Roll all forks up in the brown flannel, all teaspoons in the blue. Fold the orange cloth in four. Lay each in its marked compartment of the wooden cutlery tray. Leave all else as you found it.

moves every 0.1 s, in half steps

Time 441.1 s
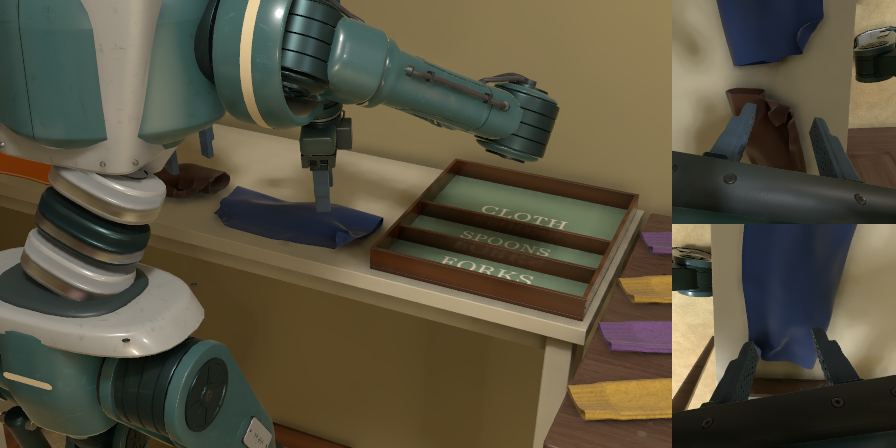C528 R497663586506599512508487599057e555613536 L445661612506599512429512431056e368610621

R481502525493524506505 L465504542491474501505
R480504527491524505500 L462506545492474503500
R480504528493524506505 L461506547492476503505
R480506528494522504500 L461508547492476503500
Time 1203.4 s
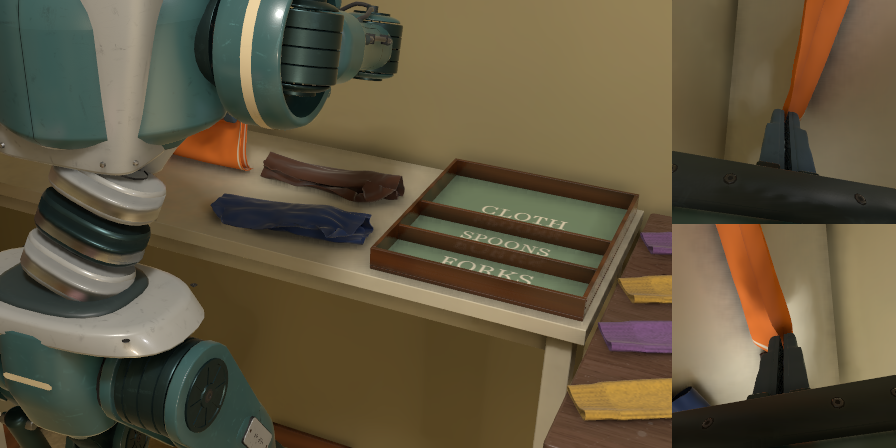C528 R459655642522587545539450578002e512603579 L413655664522587545462550422002e335588610

R485526472 L487526473
R485526472 L487526473
R486524475e496508498 L486524475
R491520481 L491518481
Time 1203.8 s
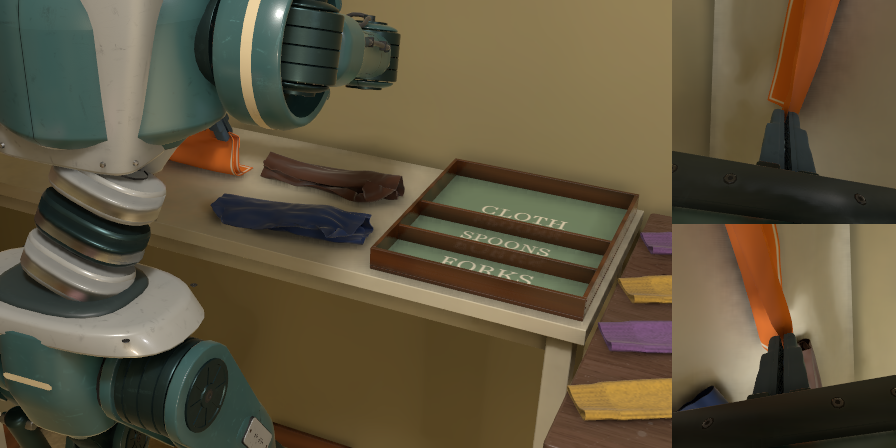C528 R456660636522587545539450578002e511607578 L411660659522587545462550422002e332590607

R495512487 L495512487
R497506492 L497506492
hold
hold
hold
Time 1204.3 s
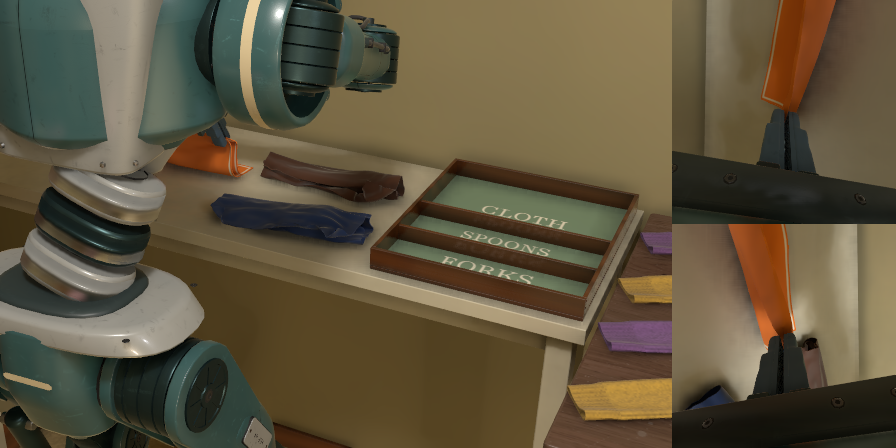C528 R455662634522587545539450578002e511607578 L410662657522587545462550422002e331590606

R498506495 L498506495
R494514489 L494514489
R491522481 L491522481
R486526475 L486526475
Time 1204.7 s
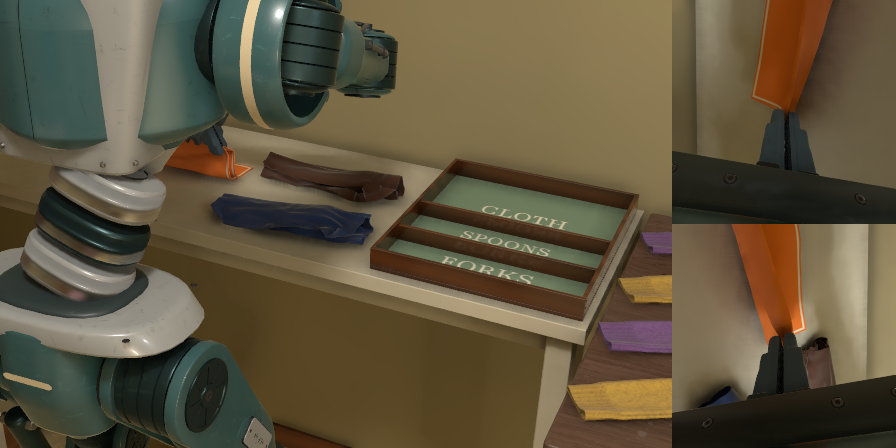C528 R454665631522587545539450578002e511609577 L408665654522587545462550422002e330591605

R485526472 L485526472
R487526473 L487526473
R489522478 L490522477
R491518481501500498500 L491516481503500499500
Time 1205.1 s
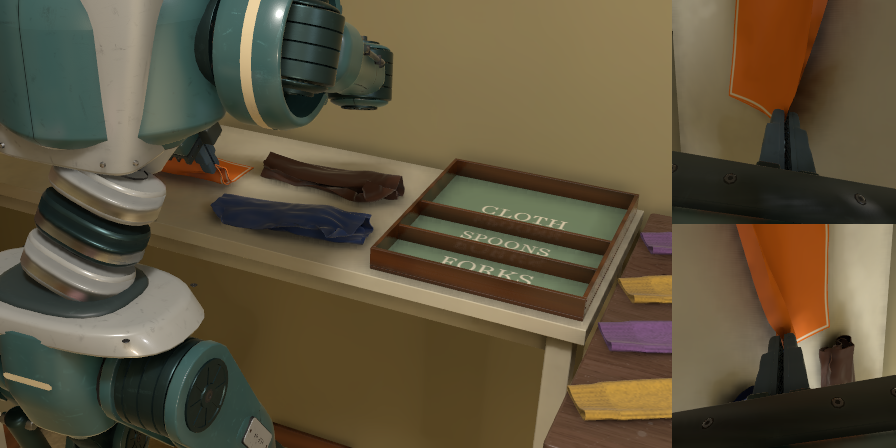C528 R451670627522587545539450578002e509613576 L406670649522587545462550422002e328592603

R491514481503500499500 L490514483
R492514482 L492514484
R495514485 L493514484
R496512490501500498500 L494512489503500499500
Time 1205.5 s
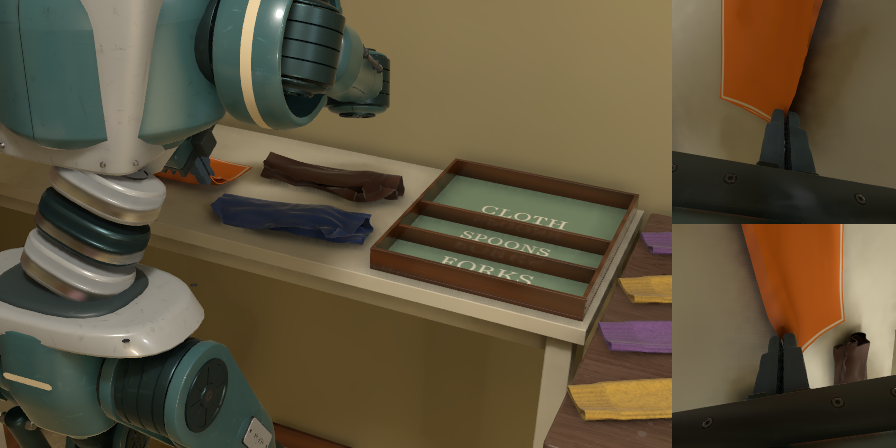C528 R450674622522586546538449577002e508615575 L404674645523586546462551423002e327593601

R494508493 L495508491
R496506494 L496508494
R498506495 L499506497
L499504497
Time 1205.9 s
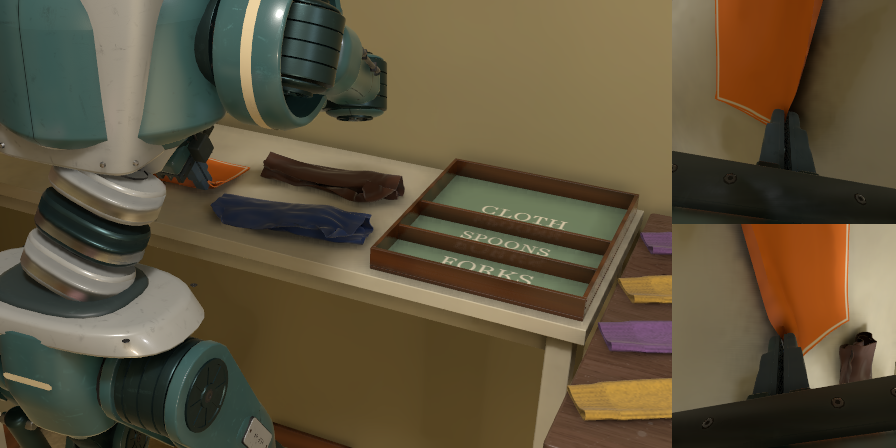C528 R449675621523586546538448577002e507616575 L403675644523585547462552423002e326594601

R498502499
hold
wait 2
R501500498500500500505 L500500500500500500510
L500500500500500500505
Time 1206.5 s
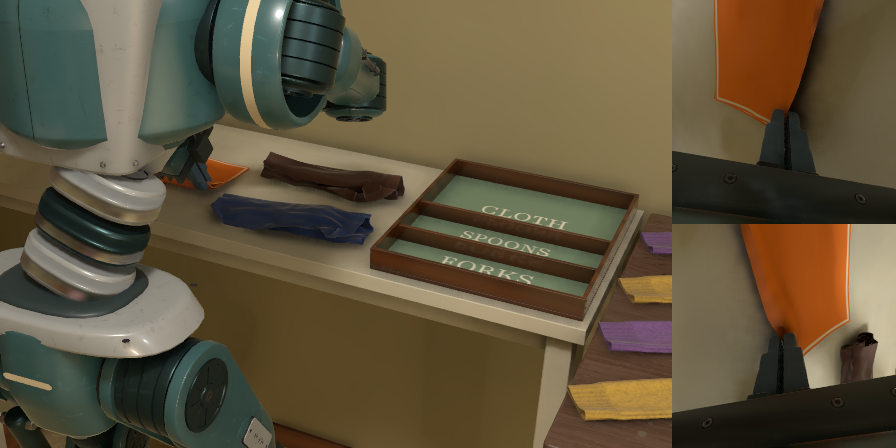C528 R449675621523586546538449577002e507616574 L403675643523586547462552423002e326594600

R501498498500500500505 L501498498500500500505
L499498497
R497496497 L497496497498500499506
R495496491499500502500 L497496492497500501500
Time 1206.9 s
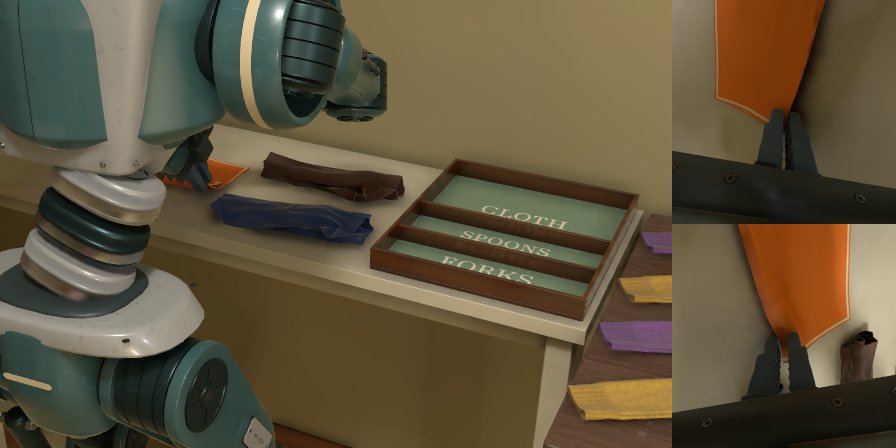C528 R448675621523586546538449577010e507616574 L403675643523586546462551423005e326593600

R494494489497500503503 L495494487497500503508
R493492484492500503500 L492492484494500504500
R493490484490500504500 L493490486491500505500
R494490489490500504500 L496488490490500504500
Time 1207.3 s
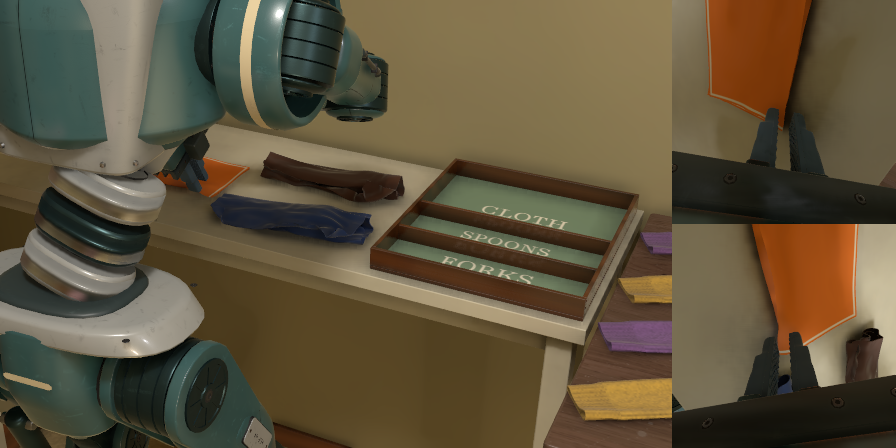C528 R447673617520589542539454579013e508616574 L401673640521588542461547421013e325592599

R498488495486500507500 L496488494484500507500e505486509
R498484499480500511500 L498484499478500511500
R502482501474500511500 L501480503475500514500
R502480501471500512500 L501480503472500515500
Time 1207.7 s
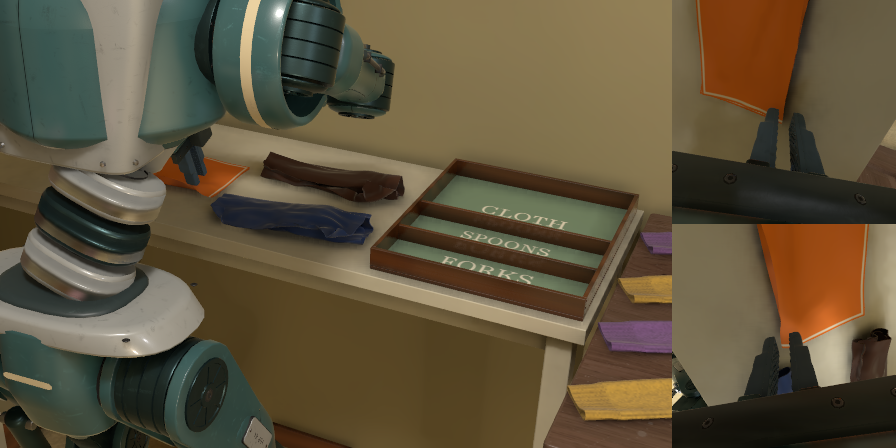C528 R447670617514595528542469585013e509615575 L401669639514595528458532415013e327590602

R501480503473500513500 L499482502473500513500
R501486503480500511500 L502486501478500511500
R499492502488500508500 L502492501486500507500
R500496500 L500496500
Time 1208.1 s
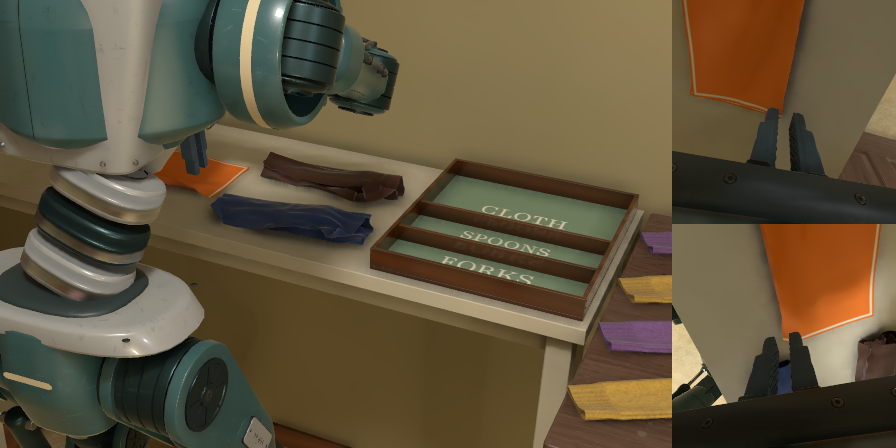C528 R447666617506599513544486589013e510614575 L401666639506599513456514411013e331589607

hold
hold
hold
R505498498498500499505 L502500501500498500504
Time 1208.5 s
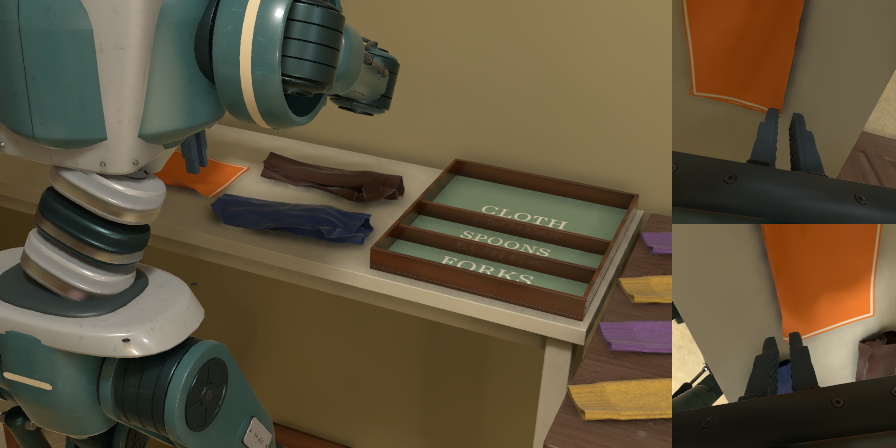C528 R447666617505599513544486589013e510614575 L401666639506599512457514411013e331589607

R511496494498500499509 L506500500500494500507
R519492486e523492496 L510498502498486499500
R527488481500500500504 L514496503498480499500
R533486477497500501500 L518496503496476498500
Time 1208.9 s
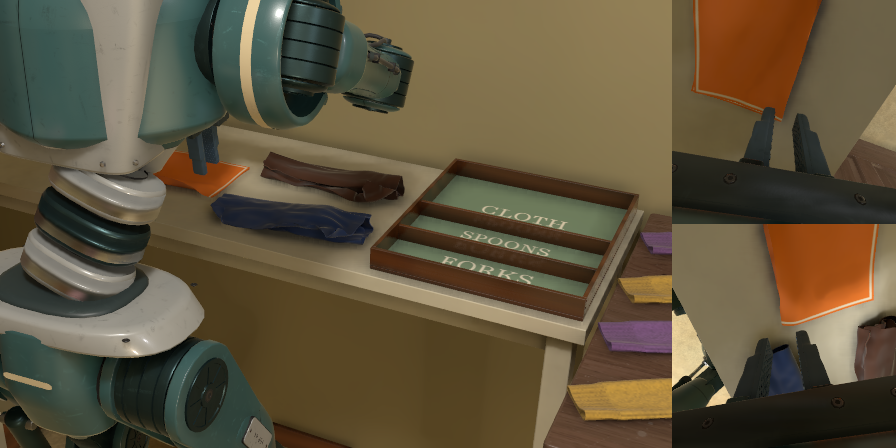C528 R451664614506599512544486589026e515613574 L403666640505599512465513407020e333589608

R539484473497500501504 L522496505496472498505
R545482469497500501500 L524494504496468498500
R550482467497500501504 L526494504496466498503
R551482465497500501500 L526494506496464498500e523498518
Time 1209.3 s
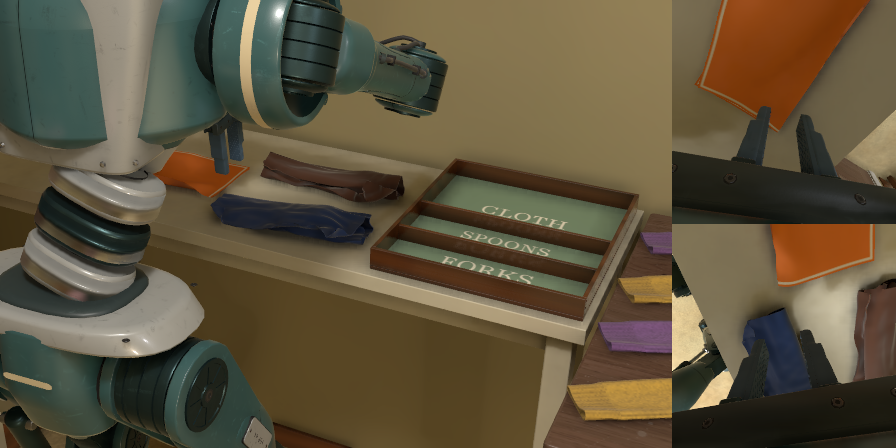C528 R462660607504599510544489589034e526612569 L409664641504599510492510401028e337590612

R551484465496500500504 L526496504494464498503
R550486467 L526496504494464498500
R550488468497500501504 L526496504496464498503
R549490470497500501500 L524496504496466498500
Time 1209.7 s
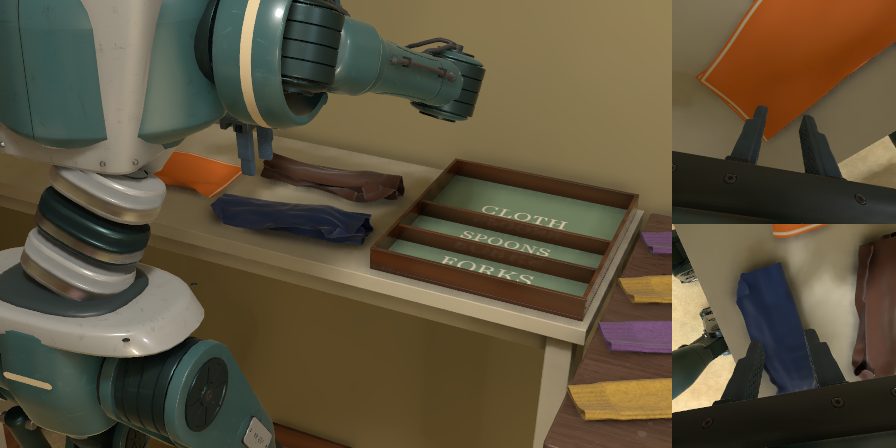C528 R473657600504600509544491589042e537611562 L415663642504600507520506402034e343591616

R546494473 L524498504496468498500
R546496473497502501500 L522500505498470499500
R549496470497502501504 L520502504497470501504
R552496469498500499500 L520504504497470501500
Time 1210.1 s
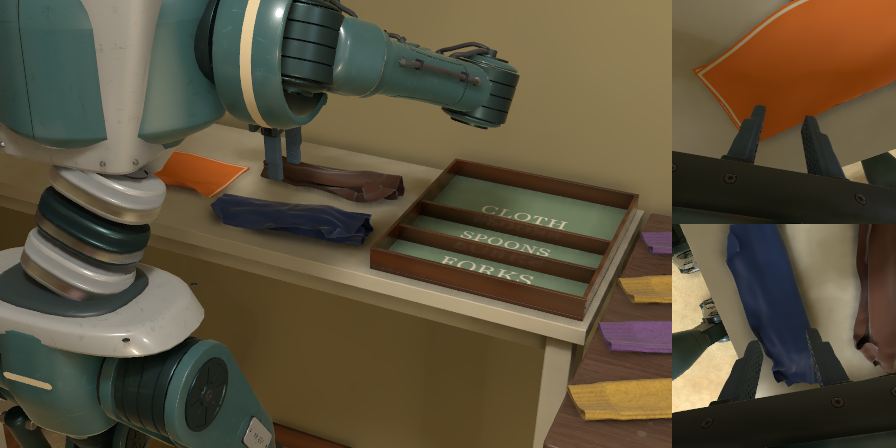C528 R482656594503600508544492589046e546609553 L419663643503600506540504408038e347592618

R553496470 L520504504497468501500
R554496468497500501500 L520506504497466501500
R557496467497500501505 L523508503498466499505e521500511
R557498467 L523508503498466499500e526504511
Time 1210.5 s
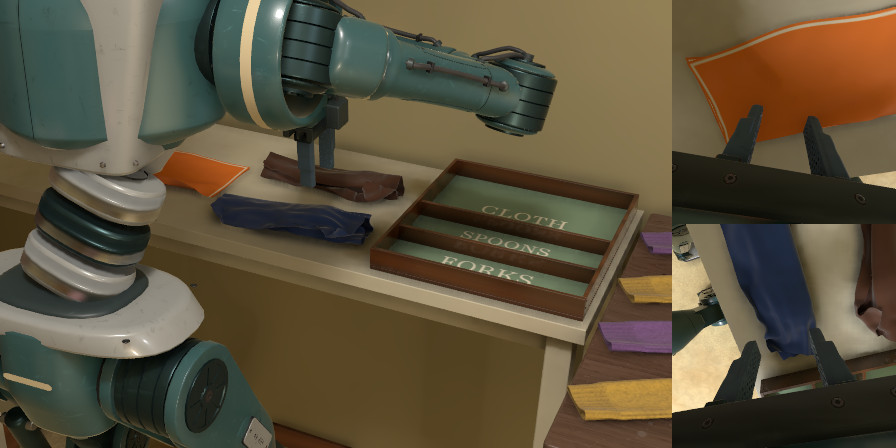C528 R496655586503600507544493589051e555607541 L425665644501600504564502423043e353593621

R554498468498500499500 L520508504497466501500e525510508
R551496471497500501500 L519510501497468501500e523508507
R550498473497500501505 L519510501498470499504
R545498475 L518508503498474499500
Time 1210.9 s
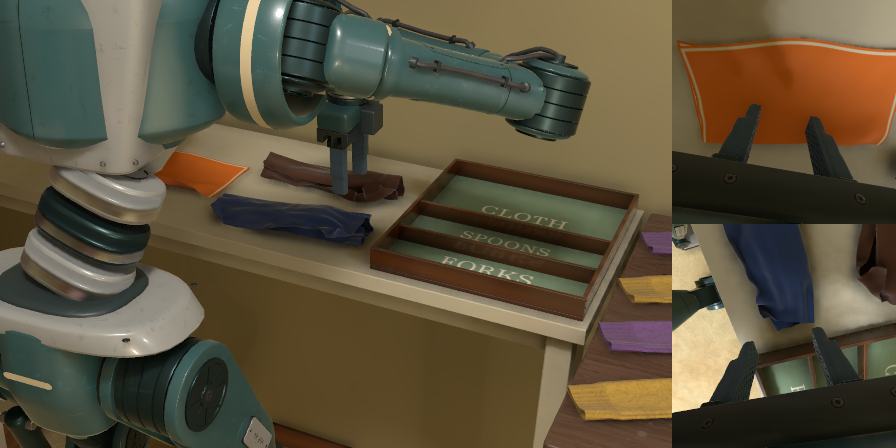C528 R506654581502600506544494590056e562603528 L428667644500600502579501439047e358595622

R540498477 L516508502497476501503
R534498481 L512508503497478501500
R528500485498500499504 L510506502498482499500
R520500489 L508504501500488500500
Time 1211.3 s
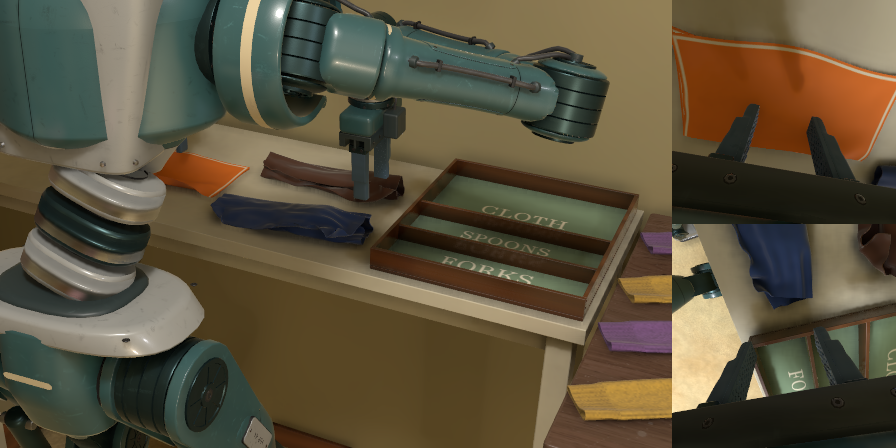C528 R515654576502600505544495590060e565600519 L432669645500600500589500454050e361597623

R511500494 L504502500500494500500
R506500496 L502502501
L500500500500500500503
L500500500500500500500
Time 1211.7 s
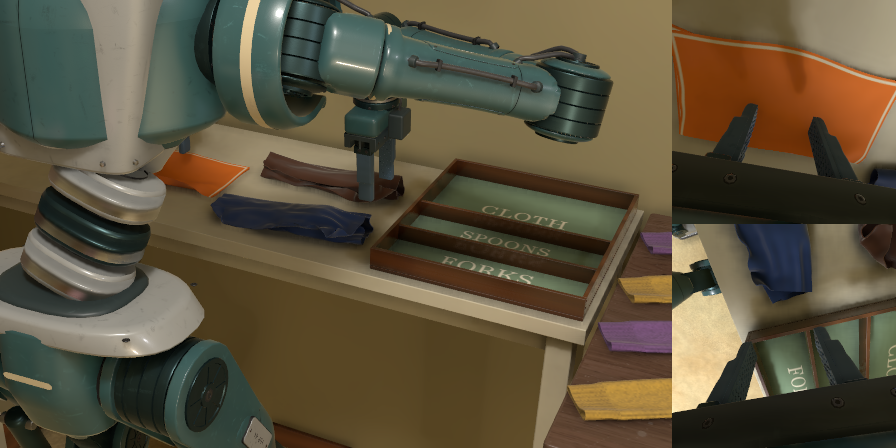C528 R516654576503600505544495590060e565599517 L432669645500600500590500456053e362597623

hold
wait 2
L500506500
L501512498
L503520499
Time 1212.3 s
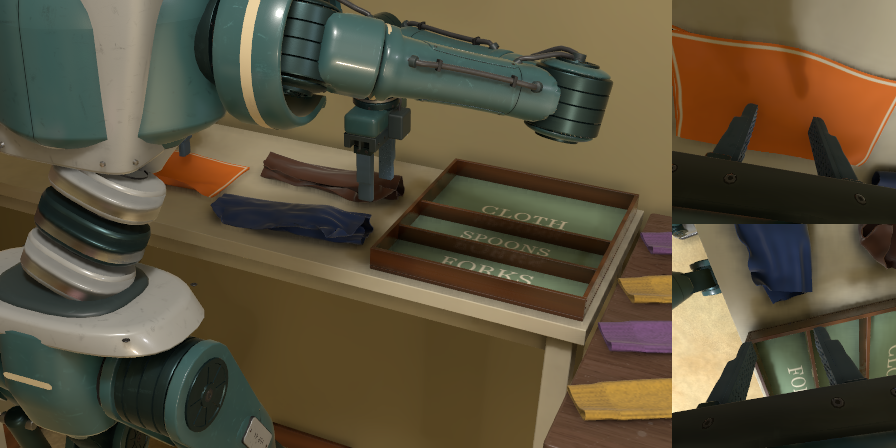C528 R516654576503600505544495590060e565599517 L432671644500600500590500456053e362598623

L503524499
L503524499
L501520498
L500516500
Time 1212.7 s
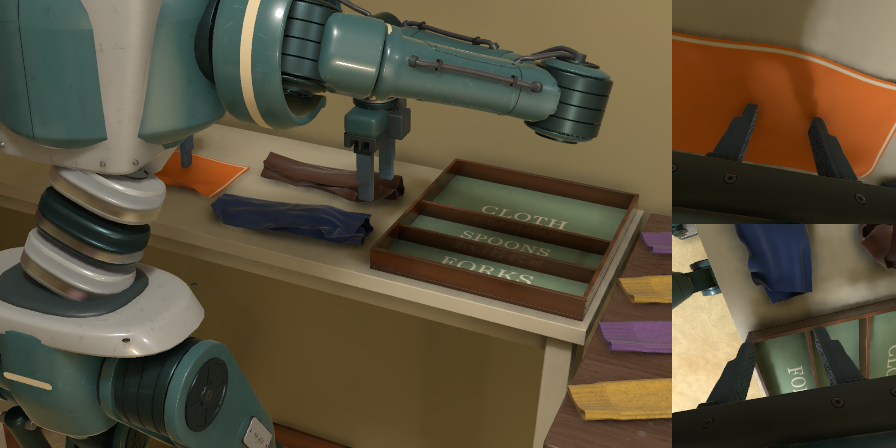C528 R516654576503600505544495590060e565599518 L433675644500600500590500456053e363600623

L499512502
L500510500
L500508500
hold
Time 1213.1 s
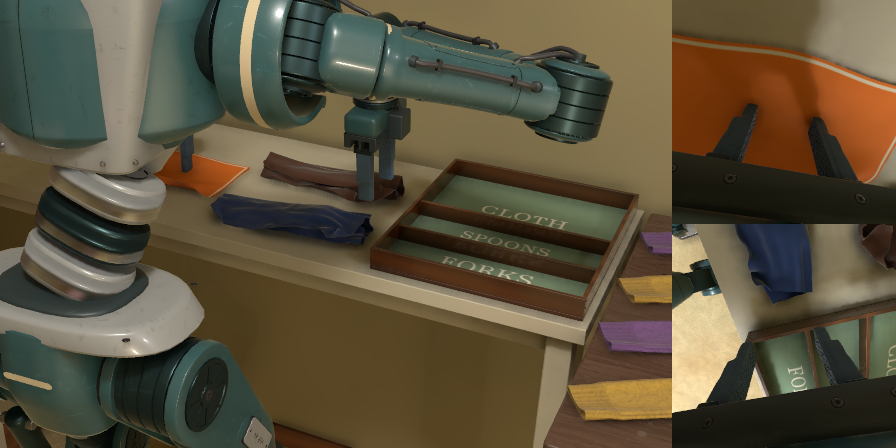C528 R516654576503600505544495590060e565599518 L433677644500600500590500456053e364601623

L500502500500500500497
L500502500500500500496
L500502500500500500509
hold
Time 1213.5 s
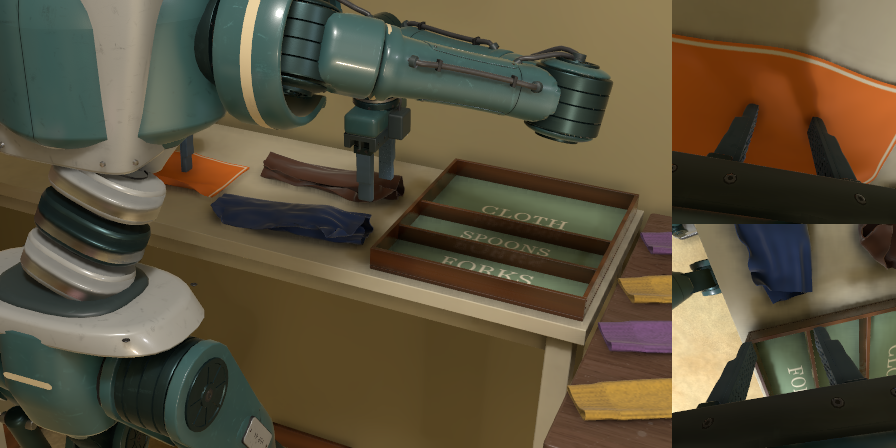C528 R516654576503600505544495590060e565599518 L433677645500600500590500456052e364601623

hold
L498502499500500500497
hold
L500502500500500500497
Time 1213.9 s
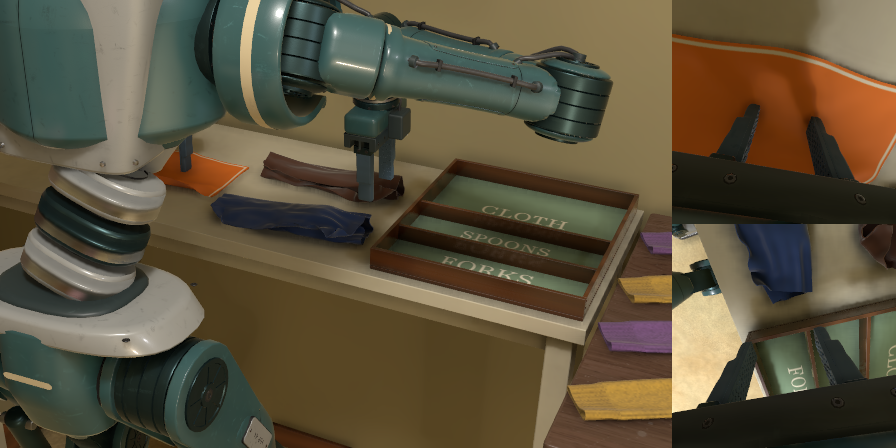C528 R516654576503600505544495590060e565599518 L433677645500600500590500456046e363601623

hold
L500502500500500500497
hold
L500502500500500500497
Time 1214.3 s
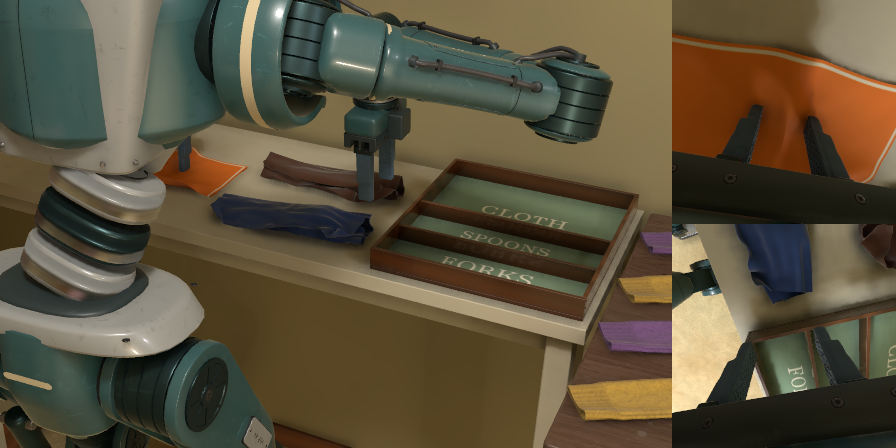C528 R516654576503600505544495590060e565599518 L433677645500600501590500456040e363601623

hold
L500502500499500502497
hold
L500502500500500500497
